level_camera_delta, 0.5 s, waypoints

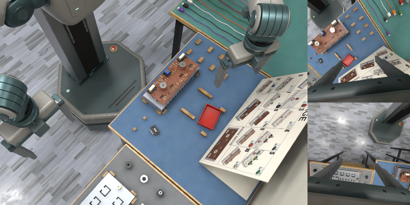R -280 712 208, 0 100 0, 65 0 76, 128. L 268 737 410, 1 100 0, 93 -1 36, 128. Base. Camera 920, 0 92 40, 100 0 0

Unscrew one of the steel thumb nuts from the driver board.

R500500500500500500500 L436523542501612501468 B500500500
